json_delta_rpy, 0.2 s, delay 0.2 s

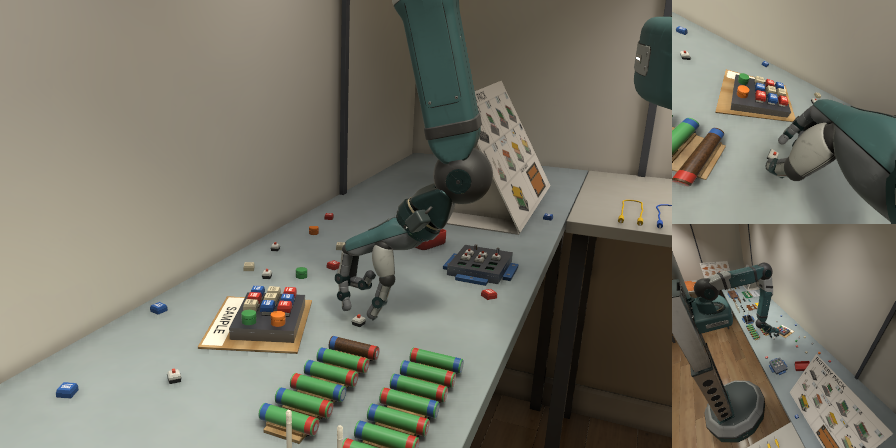R 468 61 29, 6 24 -97, 97 -23 0, 17, tips 15 25 124, 15 68 126, 7 44 74. Base. Camera 163 833 426, 39 -87 -31, -91 -41 1

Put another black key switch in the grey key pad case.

{"arm": {"position": {"x": -0.1, "y": 0.1, "z": -0.8}}}
